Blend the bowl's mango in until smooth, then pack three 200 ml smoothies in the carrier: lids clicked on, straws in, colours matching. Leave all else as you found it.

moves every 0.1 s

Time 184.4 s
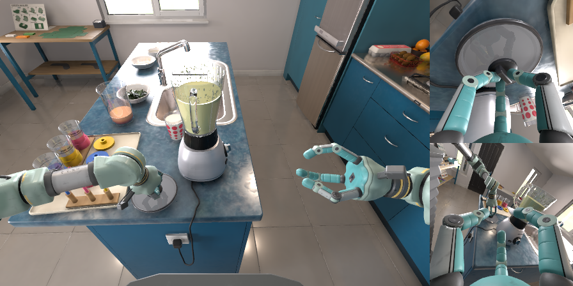C543 R549589321402500520520500598050t500467647i529516646m471517647e622614245 L447650352503592539400501505010t500520645i507494644m492494646e385586293 E500543

Lt500516501i517492502
Lt500517502i520491503m486493501
Lt500512501i519491504m493497501
L500500498t500500501i519492505
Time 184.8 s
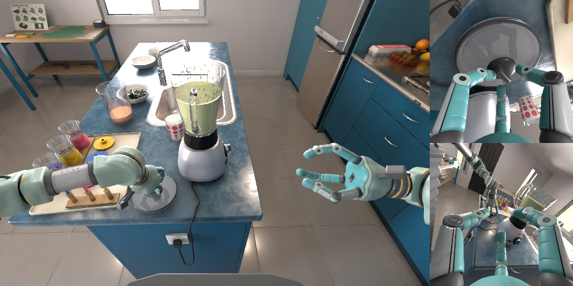C543 R549588321402500520520500598050t500467647i529516646m471517647e622614245 L447649352502592539400501504040t500538646i516489643m477486646e385586293 E500543

L500496498t500493500i519492505
L500489498t500489500i519492505m499500500
L500475498i519492505
L500461498i517494504
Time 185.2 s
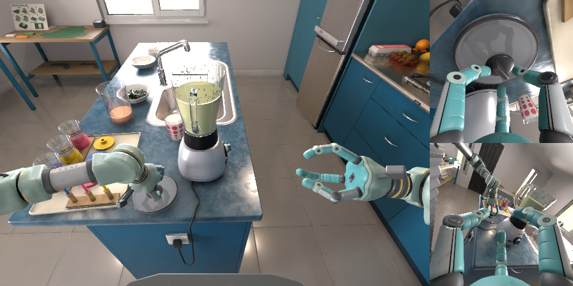C543 R549589321402500520520500598050t500467647i529516646m471517647e622614245 L447647352502592539400501504044t500529647i529483647m476486647e385584294 E500543

L500448499i508497502
R499499499 L500442499499499499500i492504500
R498500505 L499445503495496494500i487505499
R495501513 L498452507490492489500i488505498
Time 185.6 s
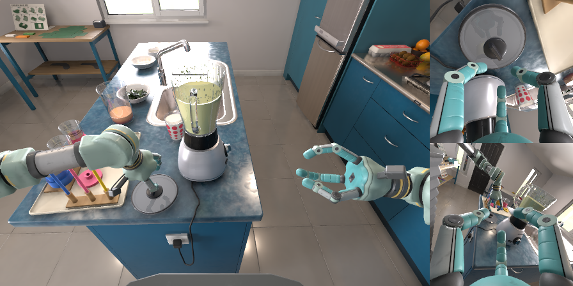C543 R549589321402500520520500598050t500467647i529516646m471517647e622614245 L447631352503592538400502504045t500528647i531483648m476486647e383575296 E500543

R490503530 L496462513483487481500
R484505545500501500500 L495470517478483475500
R480506559 L494475520475480471500
R477507567 L493477521474479469500
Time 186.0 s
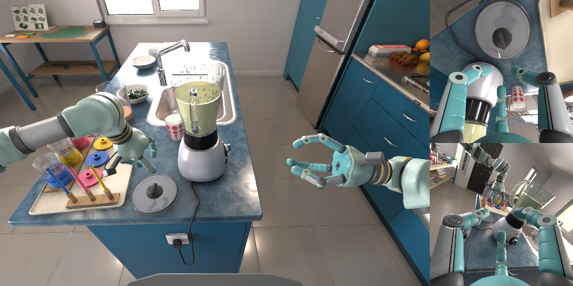C543 R546590332402500520520500598050t500467647i529516646m471517647e618616256 L446621356519596521404522486040t500528647i525486647m476486647e382569296 E500543

R476507571e462501567 L494478521473479468500
R475508572500501499500 L494479521473478468500
R475507572 L494479520473478468500
R475508572500502499500 L494480520473478468500
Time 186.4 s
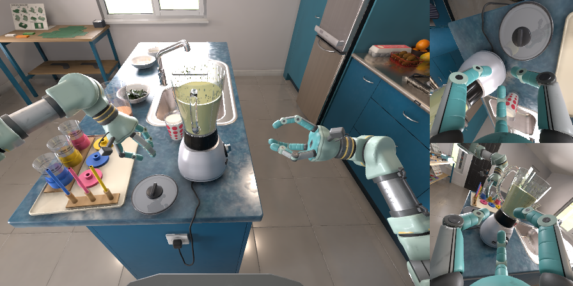C543 R539593354402500520520500598050t500467647i529516646m471517647e607616276 L445615362548588502422544456040t500528647i525486647m476486647e384568298 E500543

R477507569 L494481519473478468500
R478507564 L495481520473478468500e521513514
R483505552 L495481520473478468500e525520514
R487503537 L495481519473478468500e529527515
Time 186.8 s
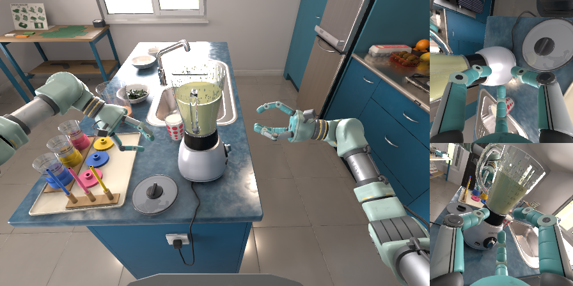C543 R532596375402500521521500598050t500467647i529516646m471517647e594610293 L444609368575566494452548427040t500528647i525486647m476486647e389571301 E500543

R493501520 L496481518473479468500e533530515
R497500508500501500500 L497482516473479468500e533532513
R500499502 L497483515473479468500e531530511
L497484515473479469500e527528507
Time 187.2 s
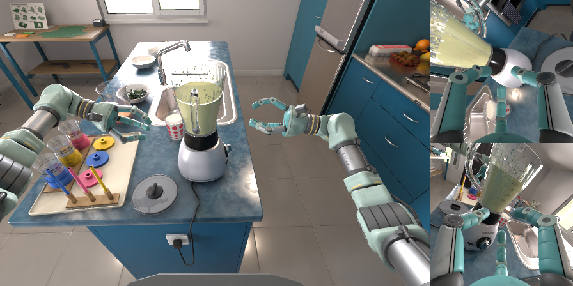C543 R530597380402500522522500598050t500467647i529516646m471517647e591608297 L443603374593537499485535408040t500528647i525486647m476486647e397580304 E500543

L497484515473479469500e521528502
L498485514475480471500e515530497
L498487511479484476500e512527494
L498489507485488482500e510522495
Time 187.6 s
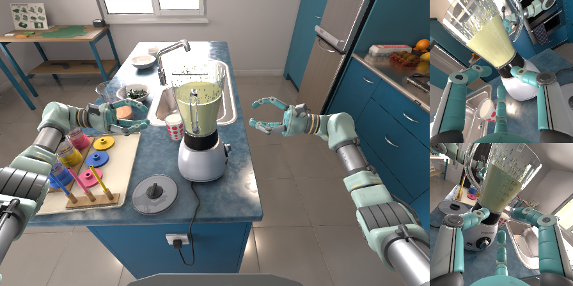C543 R530596380402500522522500598050t500467647i529516646m471517647e590608297 L443598380599508513512509401040t500528647i525486647m476486647e401590302 E500543

L499492503491493489500
hold
hold
R500499498 L501498498
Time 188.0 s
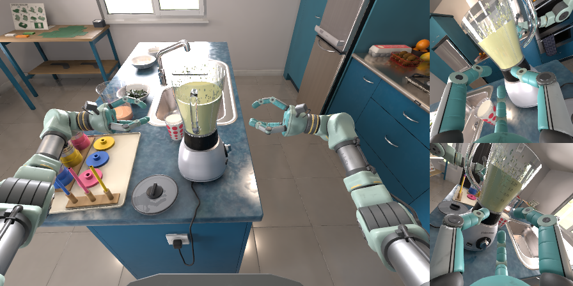C543 R530596380402500522522500598050t500467647i529516646m471517647e590608297 L442596381598500519519500402040t500528647i525486647m476486647e402594301 E500543

hold
hold
hold
hold
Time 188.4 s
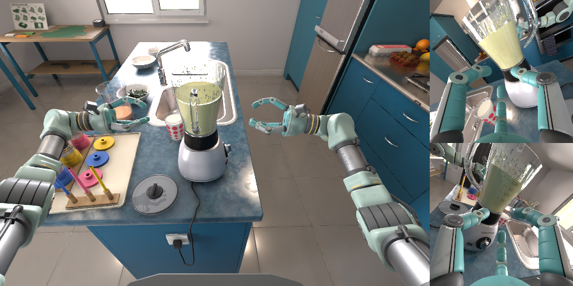C543 R530597380402500522522500598050t500467647i529516646m471517647e590608297 L442596381598500519519500402040t500528647i525486647m476486647e402594301 E500543

L502498497
L503497497
hold
hold
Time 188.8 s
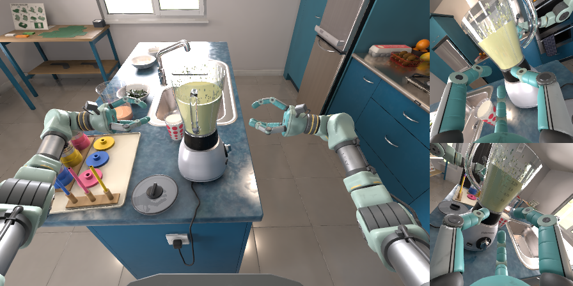C543 R530597380402500522522500598050t500467647i529516646m471517647e590608297 L443596381598500519519500402040t500528647i525486647m476486647e402594301 E500543

hold
R497498499t500497500i502501500m498501500 L504498498t500503500i502499500m497499500
R493498500t500489500i510506500m491505500 L508498499t500511500i509495500m490494500
R485498502t500481500i517510500m484509500 L516498501t500519500i516490500m483490500e515505505
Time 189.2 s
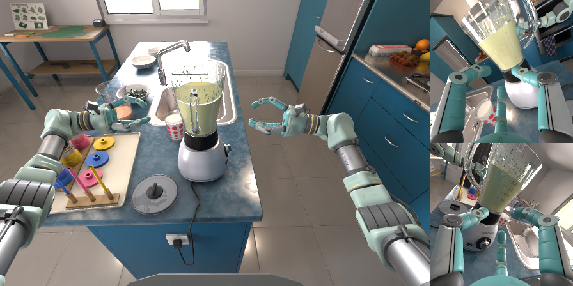C543 R529597380402500522522500598056t500464647i531518647m469518647e590608297 L443596381598500519519500402046t500531647i527485647m473485647e402595301 E500543

R478498504t500475500i522513500m478512500 L524498502t500525500i522487500m478487500e520508506
R472498505t500473500i524514500m476514500 L530498504500499500500t500527500i524486500m476486500e525511507
R469498506t500475500i524514500m475514500 L533499504t500527500i525486500m476486500e524510507
R467498506t500479500i521512499m479512499 L535499505t500527500i525486500m476486500
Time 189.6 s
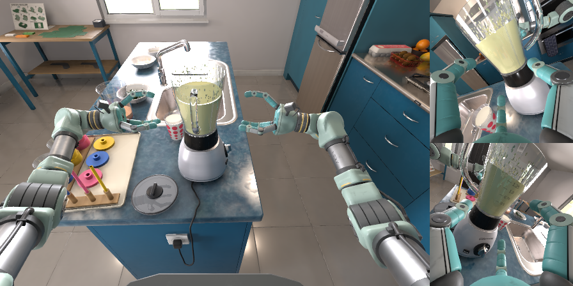C543 R522596382402500522522500598118t500432647i558533647m442533648e585608299 L451596383598500519519500402108t500563647i553469647m447469647e408599302 E500543

R466499507t500488500 L536499505t500517500i518490499m482490499
R465499507t500492499 L536498505t500511499m490494499
R465498507 L536498505
R466498506 L535498505t500502500
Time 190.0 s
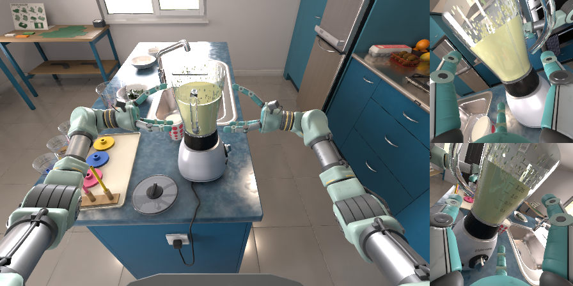C543 R511597385402500522522500598142t500418647i571541646m429541646e579608302 L462596385598500520520500402142t500582647i571459647m429459647e414601303 E500543

R468498506 L533499504
R474498504 L528498503t500499500
R479498503 L522498502
R486498502 L516498501
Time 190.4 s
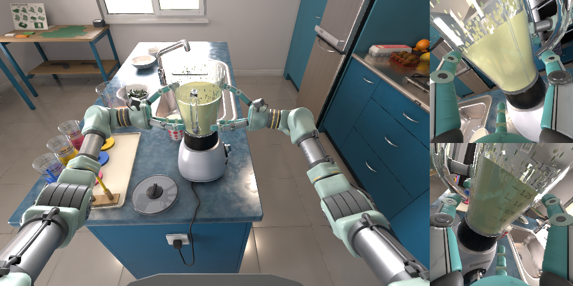C543 R503597386402500522522500598142t500417646i571541646m429541646e573607304 L470596387598500520520500402142t500582647i571459647m429459647e419602304 E500543

R490498500 L511498500
hold
R497498498501500500500
R498498498i498498501
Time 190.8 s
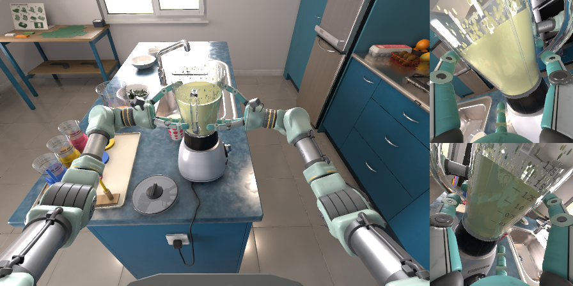C543 R500596387403500523523501597142t500417646i572543645m429541646e571607305 L473596388598499520520500402142t500582647i572457645m429459647e420602305 E500543

Ri498497502 Li498503502
hold
Ri498496502 Li497504502
Rt500505500i494495501m505498500 Lt500496500i494505501m504502500
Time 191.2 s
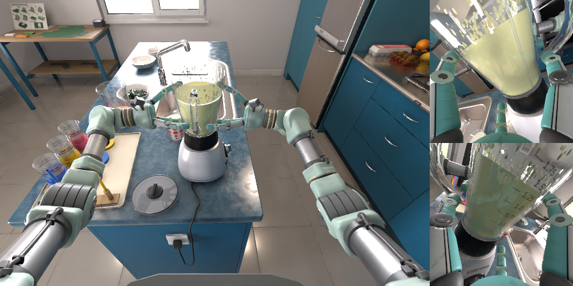C543 R500596387403499523523500597142t500417646i572543646m429541646e571608304 L473596388598499520520500402142t500582647i572457646m429459647e420602305 E500543

Rt500513501i488492501m511494501 Lt500488500i488508501m511506500
Rt500513500m511494500 Lt500488500m510506500
Rt500510500i488491501m510494500 Lt500490500i488509502m509505500
Rt500503500i487490502m509494500 Lt500502501i487510502m509505500
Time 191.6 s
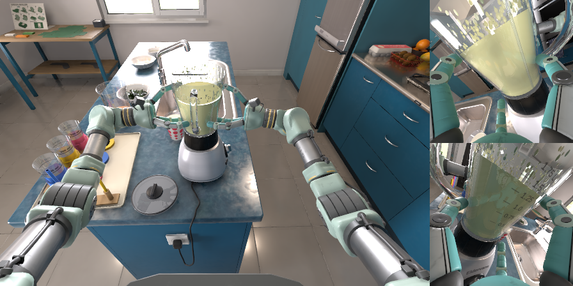C543 R500596387403499523523500597128t500430646i566542645m441534647e571607305 L473596388598499520520499402131t500572646i567458645m440465647e420602305 E500543

Rt500493500i487489502m510494500 Lt500506500i487511502m509506500
Ri487488502m509495500 Li487512502m509506500
Ri487488502m504498500 Li488512502m503502500
Rt500503500i496493502 Li498506502m504502500
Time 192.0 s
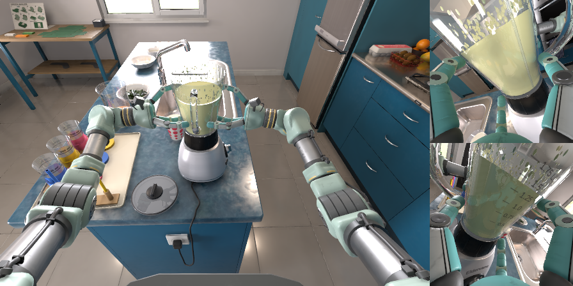C544 R500596387403499523523501597121t500423647i561540645m451528647e571607304 L473596388598499521521499402123t500577646i561460645m449471647e420602304 E500543

Rt500508501i492491503m504498500 Lt500494501i494508503
Rt500509501i490490503m506496500 Lt500490502i489511503m507504500
Rt500506501i489489503
hold
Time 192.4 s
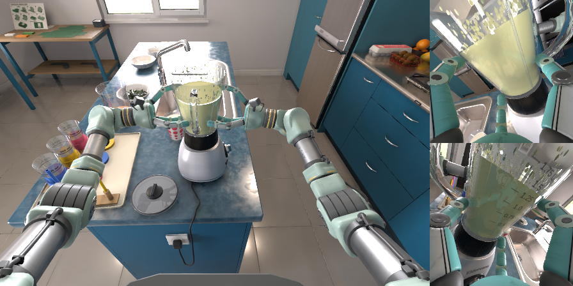C543 R500596387403499523523501597114t500430647i561541645m455526647e571608304 L473596388598499521521499402116t500572647i562459645m454474647e420602304 E500543

Li489512503
L503500496
hold
hold
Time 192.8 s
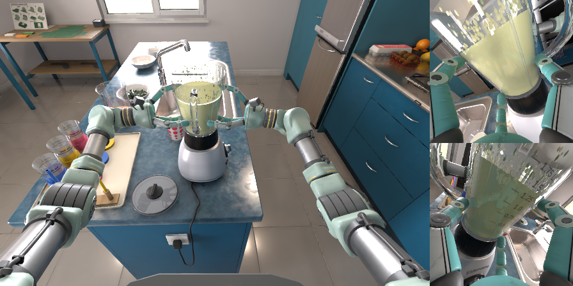C543 R500596387403499523523501597113t500430647i561541645m456525647e571607304 L473596388598499521521499402115t500571648i562459645m456474647e420602304 E500543

R496500496 L505500496
R494500496 L507500496
R492500496 L508500496
R490500496 L510500495
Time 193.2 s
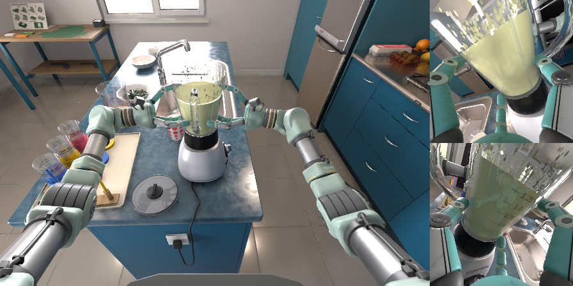C543 R500596387403499524524501597113t500430647i561541645m456525647e571608304 L473596388598499521521499402115t500571648i561458645m456474647e420602304 E500543

hold
R490499495
R490498495 L509498496
R490496495 L509496496
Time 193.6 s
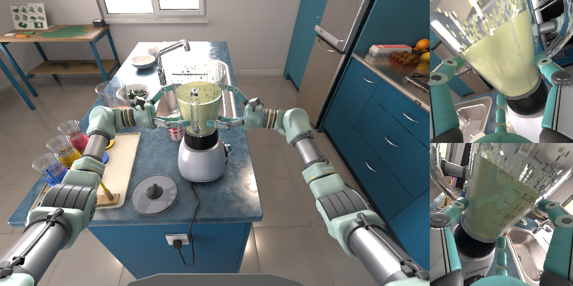C543 R500596388403498524524501597114t500430647i561542645m456526647e571608304 L473596388598498521521499402116t500571648i561457645m456473647e420603304 E500543

R490492495 L509492496
R490487495 L509487496
R490482495 L509482496
R491476495 L509477495
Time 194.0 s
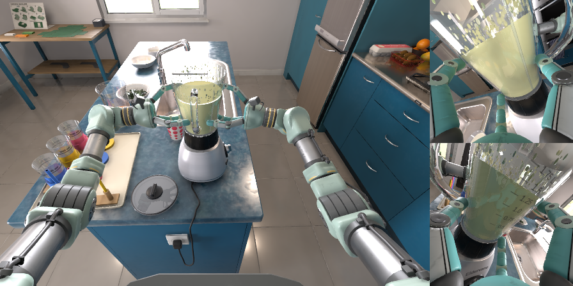C544 R500595387403499524524501597114t500429647i559543645m455527647e571607304 L473595387598499521521499402116t500572647i559457645m454473647e420603304 E500543

R491468495 L509468495
R492460495 L509460494
R493454492 L512454493
R496452489 L515451490
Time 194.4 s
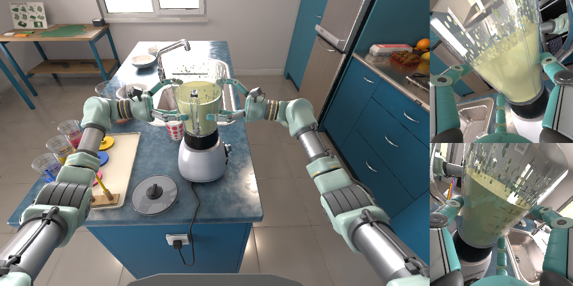C544 R500587386403500523523500597113t500423645i548541646m454528647e574605305 L473588387598500521521499402114t500578646i544458646m453471647e418601303 E500543

R501455482 L520453483
R506460475500498500500 L525459475501500500500
R511467469 L530465468
R514471465500497500500 L533469463
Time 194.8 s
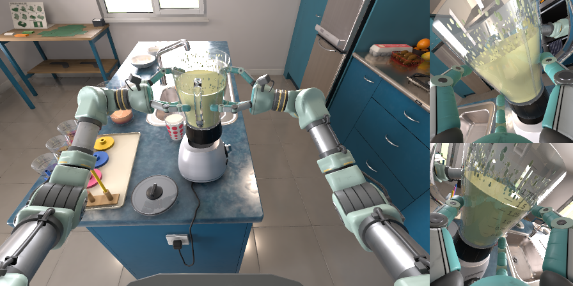C544 R504577382403500523523500597113t500423645i548541646m454528647e580603304 L476578382598501522522500402114t500578646i544458646m453471647e416602302 E500543

R514474464 L534472462501500499500
R513476465 L533474464501500499500
R509479471 L528478470
R504483477500498500500 L523482477
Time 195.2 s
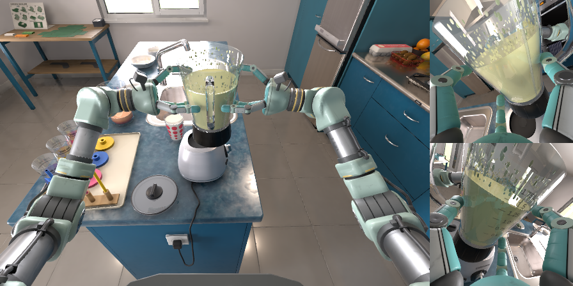C544 R511572373402500522522500598113t500423645i548541646m454528647e589604300 L483572373597501523523500403114t500578646i544458646m453471647e414607298 E500543

R498487485 L517486484
R493490490500498500500 L513488490
R491491493
hold
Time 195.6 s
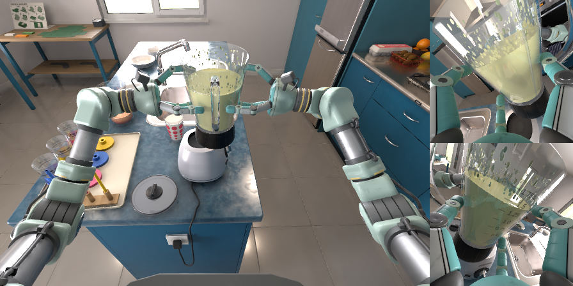C544 R513571371402500521521500598113t500423645i548541646m454528647e591604299 L485571370597501523523500403114t500578646i544458646m453471647e413608297 E500543

hold
R490492495 L511491495
R489491495 L512490495
R488486495 L511485495
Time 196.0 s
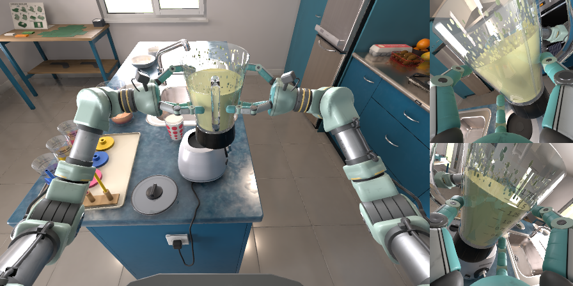C544 R513571371402500521521500598113t500423645i548541646m454529647e591604299 L485571370597500523523500403114t500578646i544458646m453471647e414608297 E500543

R488480495 L511479495
R488475495 L511473495
R489473494 L511472495
R489478494 L511476495
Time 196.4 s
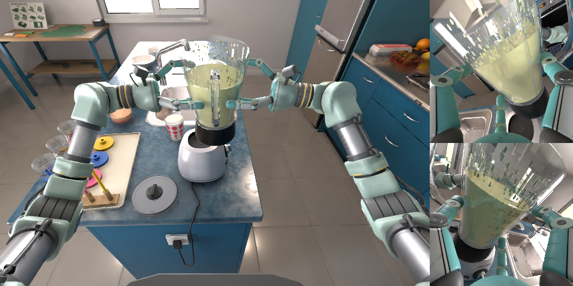C544 R513567371402500521521500598113t500423645i548541646m454529647e592601300 L485567370597500523523500403114t500578646i544457646m453471647e413605299 E500543

hold
L511487495
L511489495
hold
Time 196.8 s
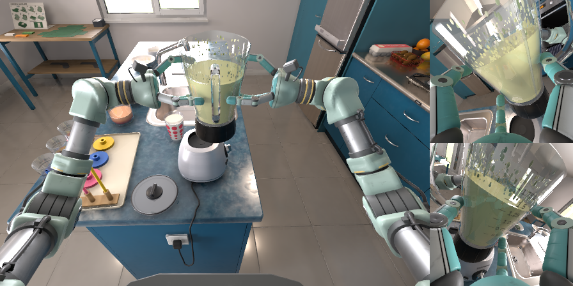C544 R513565371402500521521500598113t500423645i548542646m454529647e592600300 L485565370597500523523500403114t500578646i544457646m453471647e412604300 E500543

hold
B500501499
B500506498
B499512496
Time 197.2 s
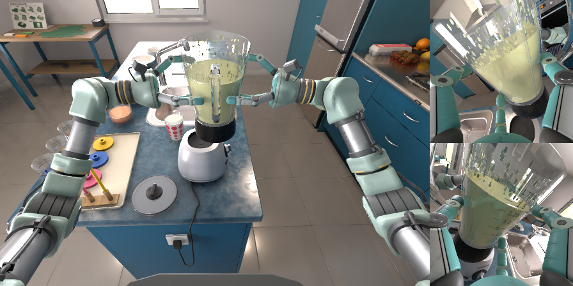C544 R512565371402500521521500598113t500423645i548542646m454529647e592600300 L485565370597501523523500403114t500578646i544457646m453471647e412604299 E500543

B498519494
B498526491
R483491494 B498533489
B498538487
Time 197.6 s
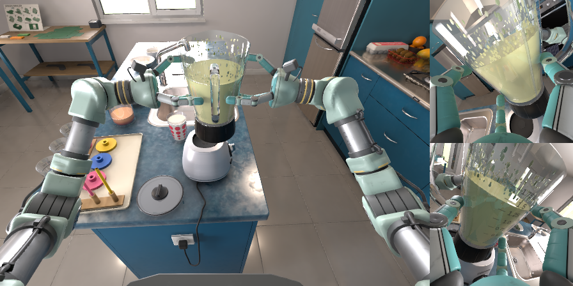C544 R512564370402500521521500598113t500423645i548542646m454529647e591600301 L485565370597501523523500403114t500578646i544457646m453471647e411604299 E500543

B497543486
B497549484
B496554481
B496559479
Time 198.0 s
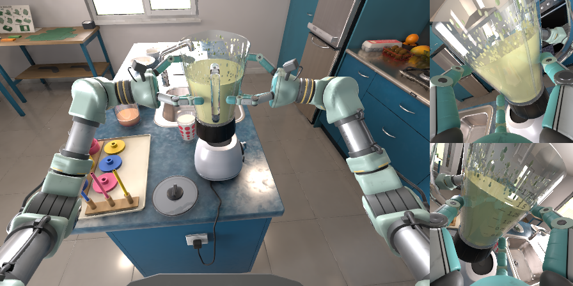C544 R512564371402500521521500598113t500423645i548542646m454529647e591600301 L485565370597501523523500403114t500578646i544457646m453471647e412604299 E500543

B496562479
B496566478
B496569477
B496572475
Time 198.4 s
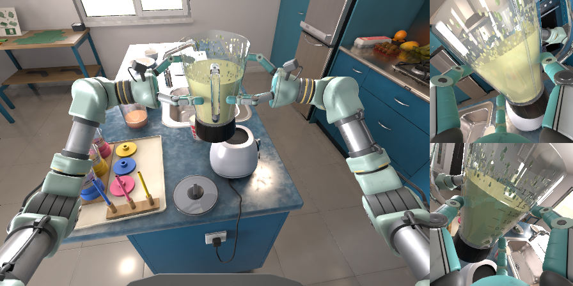C544 R512564371402500521521500598113t500423645i548542646m454529647e592600301 L485565370597500523523500403114t500578646i544457646m453471647e412604300 E500543

B496573475
B496574475
B496574475
B496574475
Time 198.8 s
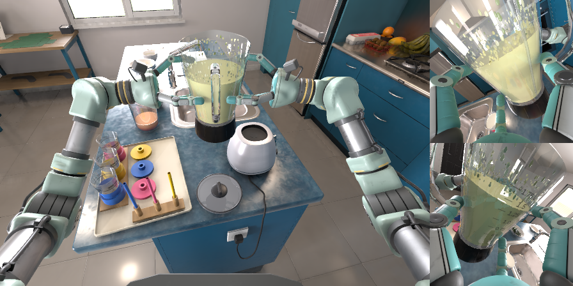C544 R513564371402500521521500598113t500423645i548542646m454529647e592600301 L485565370597500523523500403114t500578646i544457646m453471647e413604300 E500543

B495573475
B495572475
B496570476
B496568477
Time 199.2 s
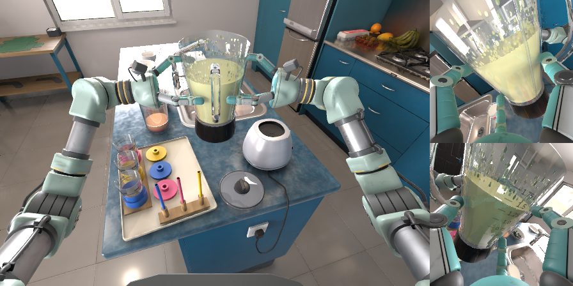C544 R513564371402500521521500598113t500423645i548542646m454529647e593600301 L485565370597500523523500403114t500578646i544457646m453471647e413604300 E500543

B496564478
B496560479
B497556481
B497552483
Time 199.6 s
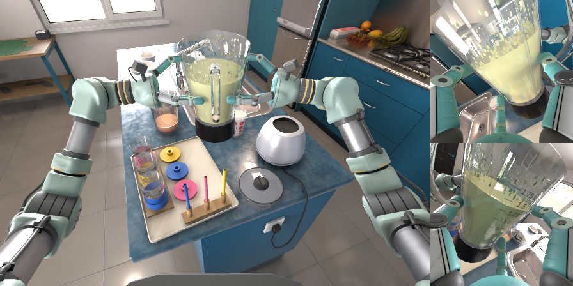C544 R513564371402500521521500598113t500423645i548542646m454529647e593600301 L485565370597500523523500403114t500578646i544457646m453471647e413604300 E500543

B497547484
B497541486
B498535488
B498528490
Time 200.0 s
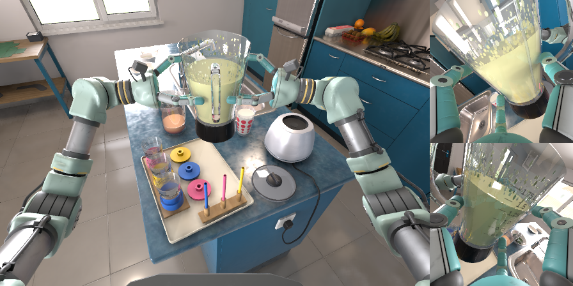C544 R513564371402500521521500598113t500423645i548542646m454529647e593600301 L486565370597500523523500403114t500578646i544457646m453471647e414604300 E500543

B498522492
B499515495
B500509497
B500505497
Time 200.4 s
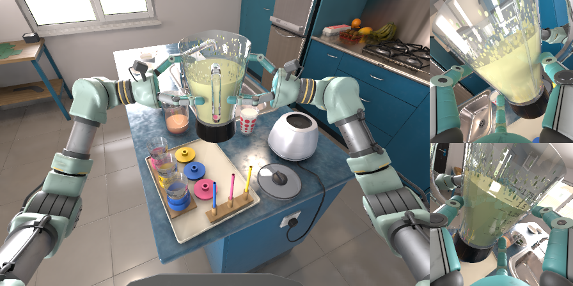C544 R513564371402500521521500598113t500423645i548542646m454529647e593600301 L486565370597500523523500403114t500578646i544457646m453471647e414604300 E500543

R491493495 B499508493
B498515485
B498526475
B498535466
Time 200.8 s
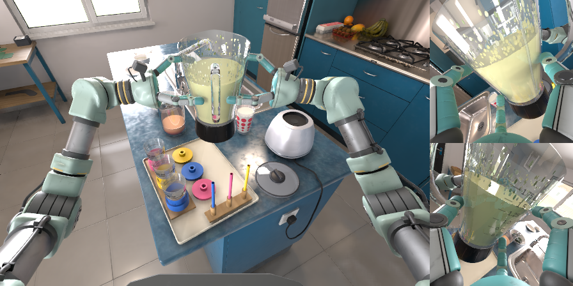C544 R512565370402500521521500598113t500423645i548542646m454529647e590600300 L485565370597501523523500403114t500578646i544457646m453471647e410604299 E500543

B497544459
B497551452
B497558446
B498563440
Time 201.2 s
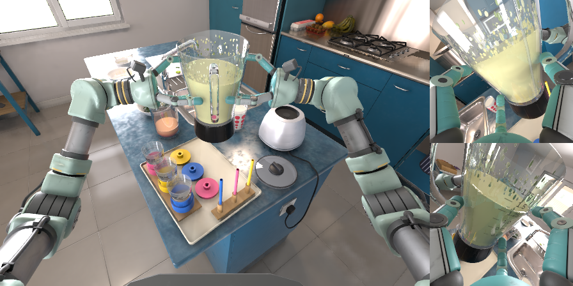C544 R512564371402500521521500598113t500423645i548542646m454529647e590600299 L485565370597500523523500403114t500578646i544457646m453471647e410604301 E500543

B497566436
B497568434
B497569434
B498569434
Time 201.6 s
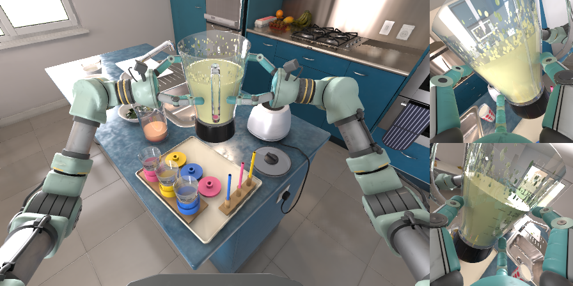C544 R513564371402500521521500598113t500423645i548542646m454529647e590600298 L485565371597500523523500403114t500578646i544457646m453471647e411604301 E500543

B498568435
B498565438
B497560443
B497554448
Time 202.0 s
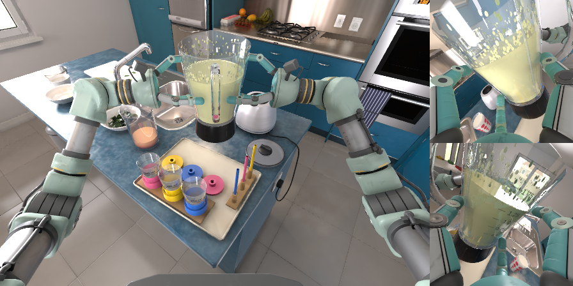C544 R513564371402500521521500598113t500423645i548542646m454529647e593600301 L485565371597500523523500403114t500578646i544457646m453471647e414604300 E500543

B497548454
B498540461
B498531470
B498522479
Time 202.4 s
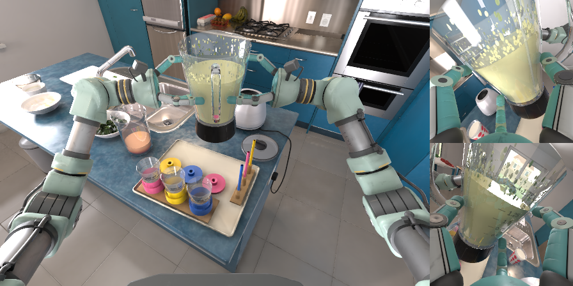C544 R513564371402500521521500598113t500423645i548542646m454529647e594600301 L486565371597500523523500403114t500578646i544457646m453471647e414604300 E500543

B499513488
B499506494
B498507494
B495515489
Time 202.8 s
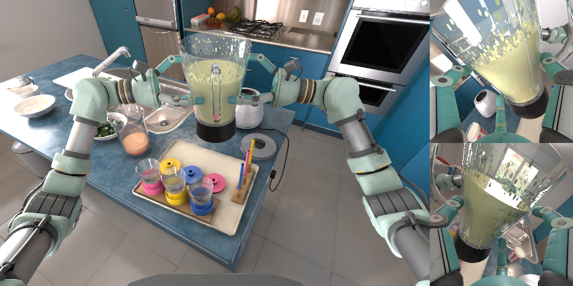C544 R513565371402500521521500598113t500423645i548542646m454529647e592600300 L486565370597500523523500403114t500578646i544457646m453471647e413604299 E500543

B493526481
B490536475
B487545469
B485552464
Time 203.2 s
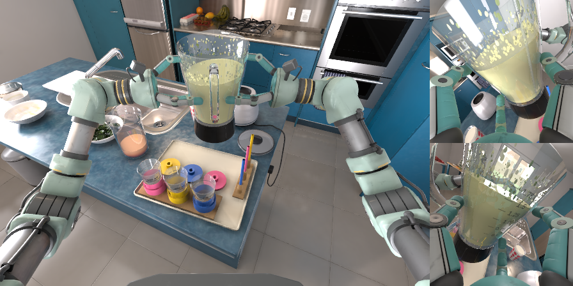C544 R511564370402500521521500598113t500423645i548542646m454529647e590600300 L484565370597501523523500403114t500578646i544457646m453471647e410604298 E500543

B484558459
B484563455
L514492497500501500500 B483566452
B482568451
